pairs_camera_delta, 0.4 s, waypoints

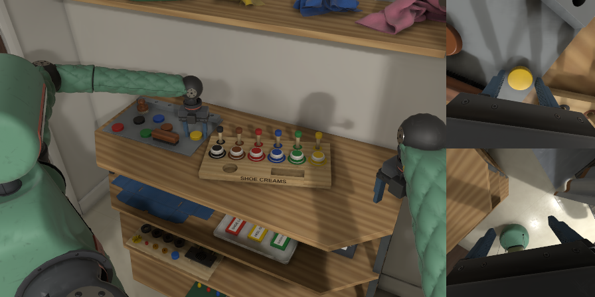R 391 142 923, 5 79 61, 54 49 -68, 110. L -106 -57 1650, 5 79 61, 98 6 -17, 63. Camera 1773, -5 -79 -61

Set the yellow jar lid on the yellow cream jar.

R: position x=+0 y=+0 z=+0 | L: position x=+0 y=+0 z=+0 rotation rx=-0.2 ry=+0.0 rz=+0.0 grip=-21
